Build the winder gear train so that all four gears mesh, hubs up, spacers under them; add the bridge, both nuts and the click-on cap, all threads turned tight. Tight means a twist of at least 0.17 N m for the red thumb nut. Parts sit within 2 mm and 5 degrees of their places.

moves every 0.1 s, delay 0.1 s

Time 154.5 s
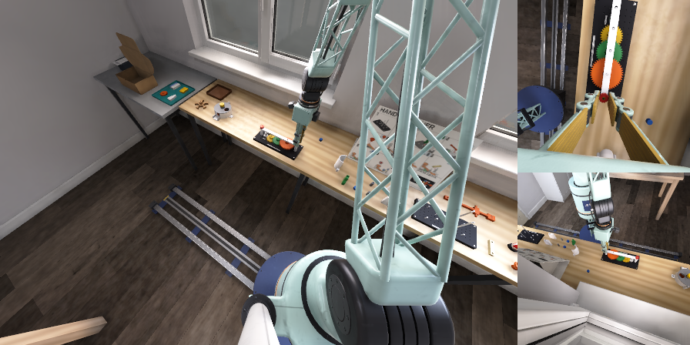C558 R558682412500600500568500573023e558492359

R500500500500540500500
R500500500501537501500
R500500500500524500500
hold
hold
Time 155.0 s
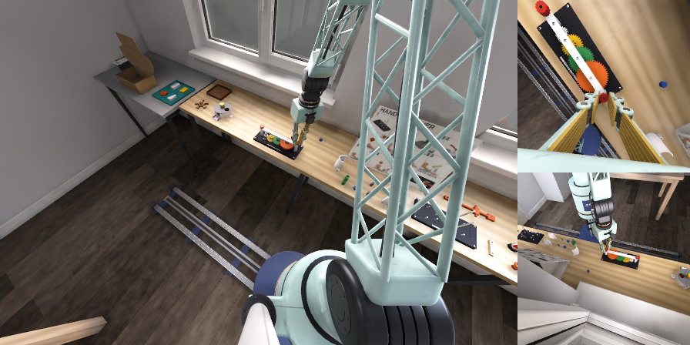C558 R558682412500600500598500522023e558492359

hold
R500500500501500500510
R500500500500500500509
hold
hold
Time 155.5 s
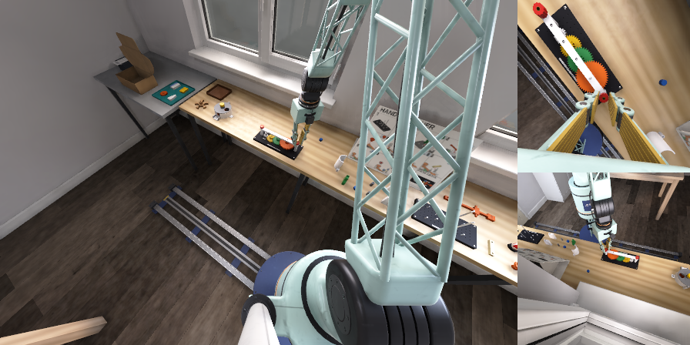C558 R558682412500600500598500522033e558492359

R500500500500491500500
R500500500500475500500
R500500500500463500500
R500500500500459500500
R500500500500459500500
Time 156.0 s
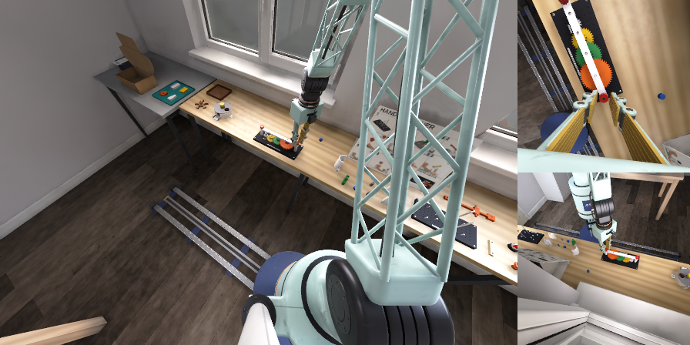C558 R558682412500600500582500558032e558492359

R500500500500459500500
R500500500500459500500
R500500500500459500500
R500500500500460500500
R500500500500460500500
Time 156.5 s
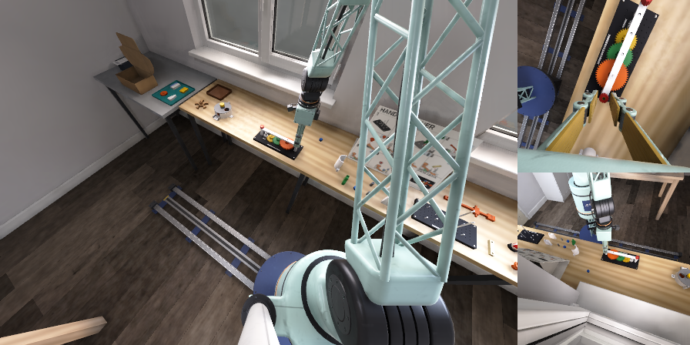C558 R558682412500600500519500598032e558492359

R500500500500459500500
R500500500500459500500
R500500500500460500500
R500500500500460500500
R500500500500459500500
